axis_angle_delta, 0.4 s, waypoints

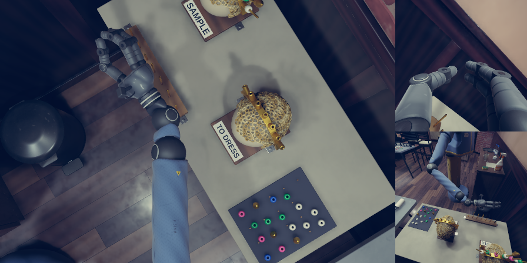R 945 -506 234, 80 58 13, 39 -67 64, 17, tips 0 -21 176, 15 19 178, -15 19 178. Base. Camera 575 -757 1520, 9 1 -100, -2 -100 -1

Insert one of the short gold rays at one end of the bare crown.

position: -7.4 -4.2 -5.1; rotation: 0.54 0.09 -0.83 26.3; gripper: 1.7; thumb: 0.0 0.0 0.0; index: 0.0 0.0 0.0; middle: 0.0 0.0 0.0
base: 0.0 0.0 0.0
